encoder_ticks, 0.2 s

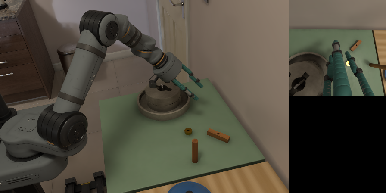R joints 31 -76 41 95 -71 38 42, 661 182 927, 61 -6 -79, 52 -72 46, 52. Torso joints 732. Camera 363 -666 1593, 9 80 -60, 97 -19 -11
2401,1188,2514,3132,1243,2482,2526,52,732

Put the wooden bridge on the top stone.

2371,1294,2519,3116,1363,2461,2442,52,732
